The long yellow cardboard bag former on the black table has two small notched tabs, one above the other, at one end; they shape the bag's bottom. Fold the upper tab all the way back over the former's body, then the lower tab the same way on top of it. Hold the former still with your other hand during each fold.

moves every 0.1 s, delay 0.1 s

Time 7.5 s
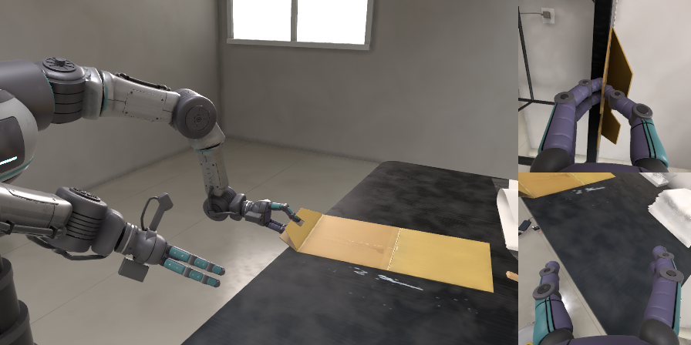C520 R482580378585550519538470413083t500450596i508549597m492549597e422530328 L517607463593509465508400497000t500502595i508495596m492495596e466550467

L465500463500505500500e505495495
R501501500 L465500463500505500500
R510507502501500500500 L466500463500504500500
R519514505 L466500464500504500500
R526521507 L469500467500504500500
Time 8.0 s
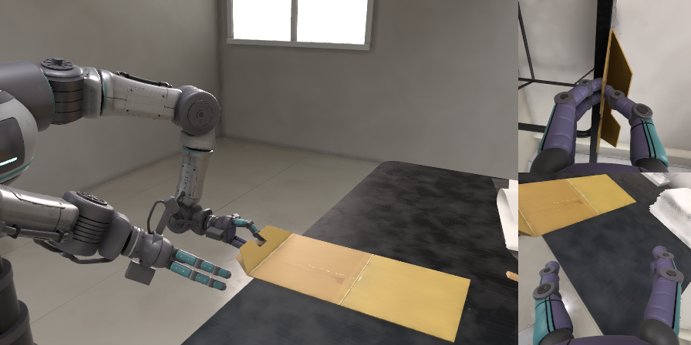C520 R485582378585550520538470412083t500450596i508549597m492549597e422532329 L498606443590509458508400496000t500502595i508495596m492495596e468548465

R530524507 L472500471500504500500
R528522507 L477500475500504500500e499509496
R522518505 L482500481500504500500e497507501
R513510503 L490500490e498504501
L496500496e499502500
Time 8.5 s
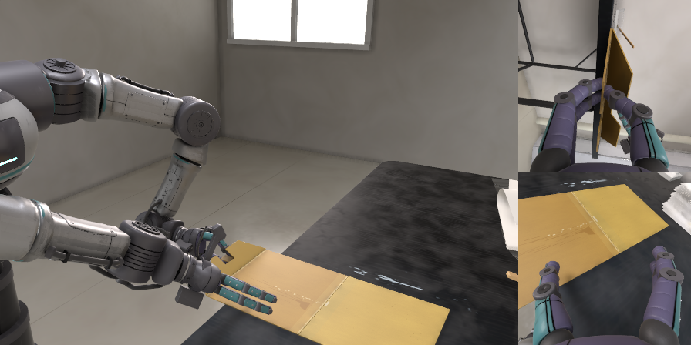C520 R499594381584550520538470412083t500450596i508549597m492549597e426543341 L486606430587509452508400496000t500502595i508495596m492495596e469552462

R500500500
hold
R499500500 L500500501500501500500
R494500499500502500500 L499500501500503500500
R488499498500505500500 L498500501500505500500
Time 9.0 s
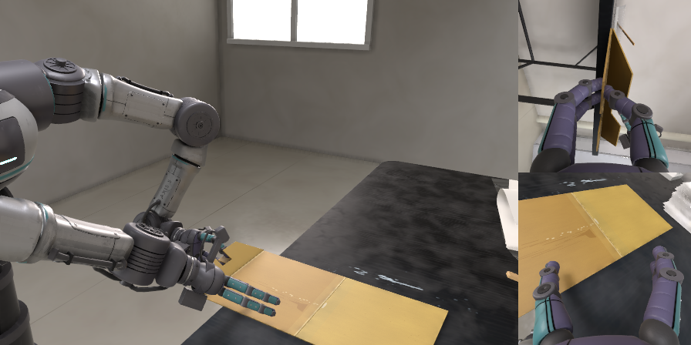C520 R499594381585550519538470412083t500450596i508549597m492549597e427544343 L485607429587509451508400496000t500502595i508495596m492495596e468552462

R486499498500506500500 L497500501500506500500
R488500498500505500500 L497500501500506500500t500482488i500515492m500515491
R497505500 L499499501500504500500t500494497i500505498m500506498
R506510501 Lt500501500i500499500m500499500
R507512501 L500500500
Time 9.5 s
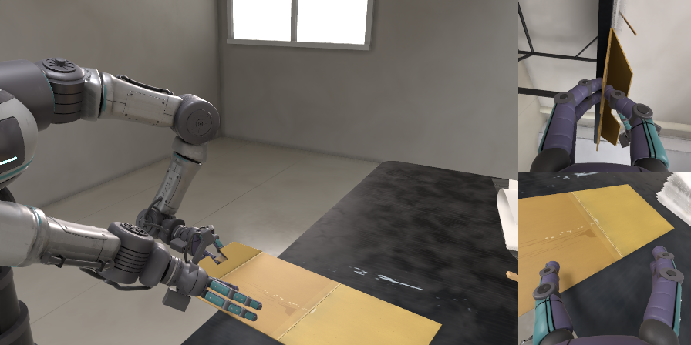C520 R494595381586550513531470410083t500450596i508549597m492549597e426544340 L484606430582509444507400495000t500503596i508494596m492494597e468551463

R503512500
R500510500 Lt500500499i500499500m500499500
R500507500 Lt500502500i500497500m500497500
R500505500 Lt500507500i500494500m500495500
R500503500 L498500501t500504500i500499500m500499500
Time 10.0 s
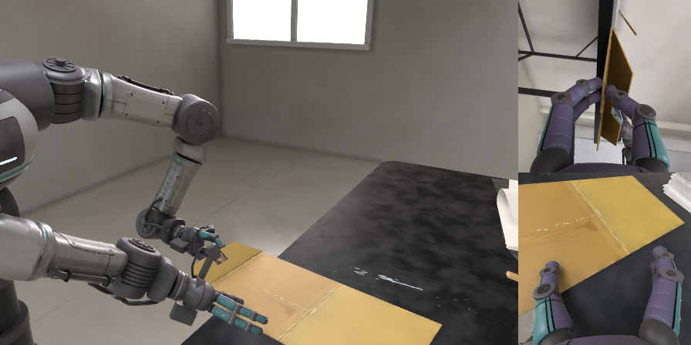C520 R496601381586550513531470410083t500450596i508549597m492549597e426549343 L484607430582509444507400495003t500506596i508492596m492492597e468551463

L493500505t500505500i500496500m500497500e496502506
L489499509501501500500t500506500i500494500m500494500e493500513
L492496507504504504500t500509500i500490500m500490500e494488517
L496493503508508508500t500511500i500489500m500488500e496475518
L499490501510510510500t500512500i500488500m500488500e495469518
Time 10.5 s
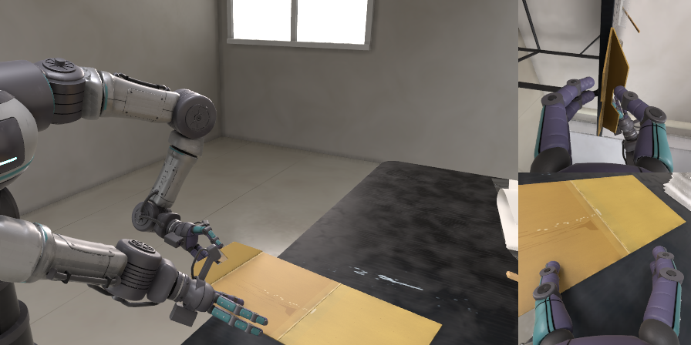C520 R496601381586550514531471409083t500450596i508549597m492549597e426549343 L481606432579515441511401490021t500516596i508483597m492484597e466550468

L499490501511510511500t500512500i500489500m500489500e495467515
L499490499510509511500t500508500m500493500e499466508
L500489498510509511500i500496500
Rt500499500 L503489497511510510500
L506489497511510510500
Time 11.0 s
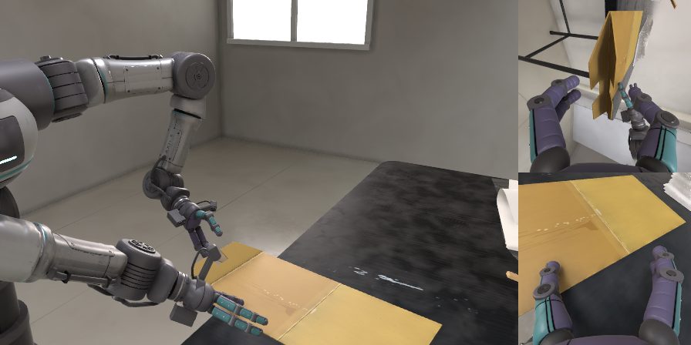C520 R496601381586550514531471409083t500450596i508549597m492549597e425549343 L480600432560544433528410466046t500529596i508471597m492472597e468528469

L507490496510509510500
Rt500499499 L507492495510508510500
L504496496506505506500
L501499498502502502500
Rt500499499 L500500500
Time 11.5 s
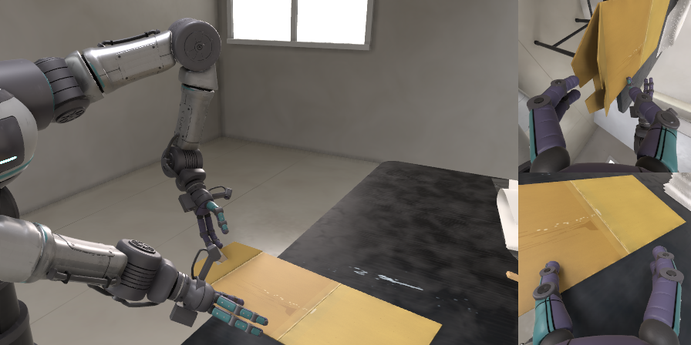C520 R496601381586550514531471409083t500450596i508549597m492549597e425549343 L482597430545560434534420450046t500529596i508471597m492472597e471516458

hold
R500502500 L502500499
L507499495500501500500
L513499490500502500500
L516498488500502500500
Rt500498500 L515496489
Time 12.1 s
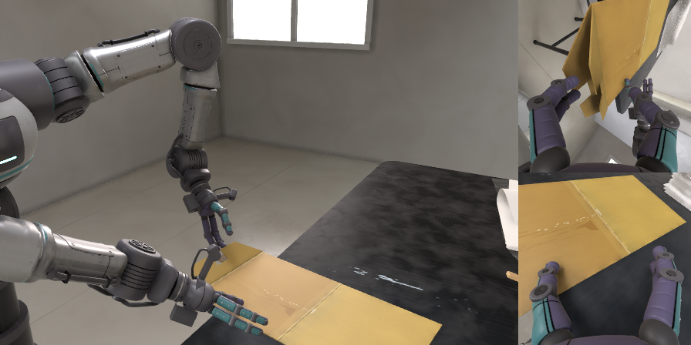C520 R496601381586550514531471409083t500450596i508549597m492549597e425549343 L485597428544560433533420450046t500529596i508471597m492472597e471516457

L514491490
L513488490
L513490489i500501500
L514494488
L515499488
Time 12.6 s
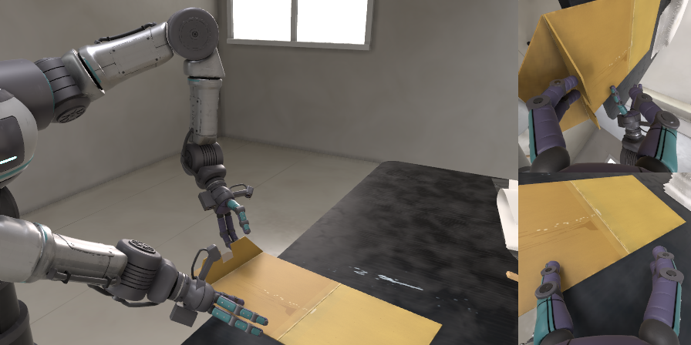C520 R496601381586550514531471409083t500450596i508549597m492549597e425549343 L494593421543560433533420449047t500529596i508471597m492472597e471511452

L515504489
L512508491
L508511493
L505511496
L503509498
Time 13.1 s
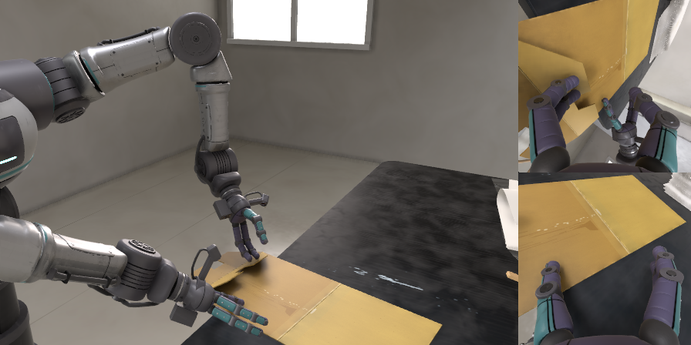C520 R496601381586550514531472409083t500450597i508549597m492549597e425549343 L499595416543560433533420449046t500529596i508471597m492472597e473515449

Rt500498498
L500500500
L495493504i500499500
Rt500498499 L488487509e494486504
L478488518e492485510
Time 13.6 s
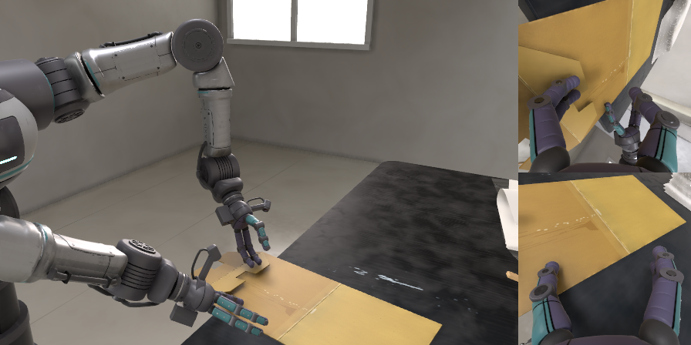C520 R496601381586550514531472409083t500450595i508549597m492549597e426549343 L499597416543560433533420449046t500529596i508472597m492472597e473516449

L470494524e493492514
L468502526
L470510524
Rt500498500 L479517517
L490520509
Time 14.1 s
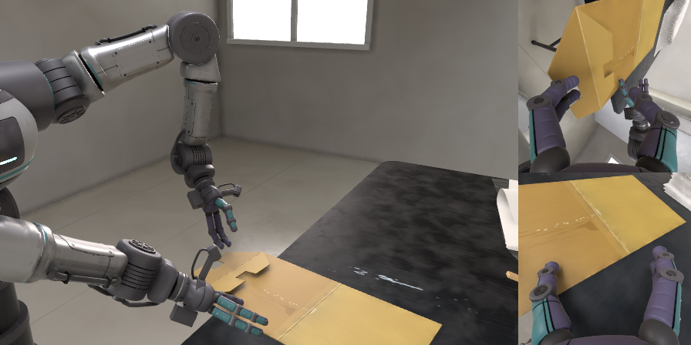C520 R496601381586550514531471409083t500450595i508549597m492549597e426549343 L485595428544560433533420450046t500529596i508471597m492472597e471514457

L499517502
L503512497
L503506497
hold
hold
